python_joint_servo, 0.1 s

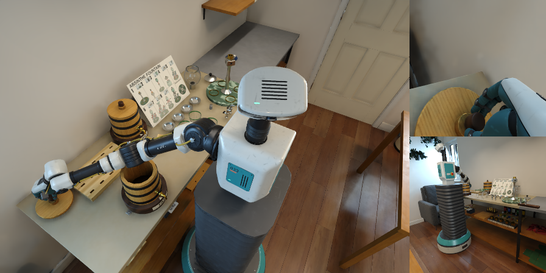R joints 23 52 48 29 -50 30, 404 -755 863, 1 -1 -100, 57 -82 1, 22, tips 16 27 125, 21 64 125, 4 64 125, -10 40 66, -22 39 60. Torso joints 377. Base. Camera 487 97 1857, -59 -33 -74, -52 85 3
arm.servo_j([0.407, 0.912, 0.833, 0.509, -0.874, 0.529])
arm.gripper.move(0.022)
arm.move_thumb(0.016, 0.027, 0.125)
arm.move_index(0.021, 0.064, 0.125)
arm.move_middle(0.004, 0.064, 0.125)
arm.move_ring(-0.010, 0.040, 0.066)
arm.move_little(-0.022, 0.039, 0.060)
torso.move(0.377)
base.move(0.000, 0.000, 0.000)

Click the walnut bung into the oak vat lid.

arm.servo_j([0.406, 0.910, 0.830, 0.509, -0.872, 0.529])
arm.gripper.move(0.026)
arm.move_thumb(0.016, 0.024, 0.125)
arm.move_index(0.020, 0.067, 0.125)
arm.move_middle(0.004, 0.067, 0.125)
arm.move_ring(-0.010, 0.041, 0.066)
arm.move_little(-0.021, 0.039, 0.060)
